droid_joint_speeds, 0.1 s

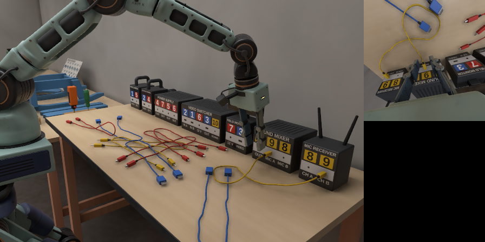R joints 37 47 0 70 12 51 -43, 597 -371 99, 28 0 -96, 1 100 1, 34. Torso joints 316. Base. Camera -69 -880 415, 58 75 -30, 79 -61 0

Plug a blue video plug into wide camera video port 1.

[0.01, -0.01, 0.00, 0.02, 0.00, -0.01, -0.01, 0.75, 0.000, 0.001, 0.161, -0.01]
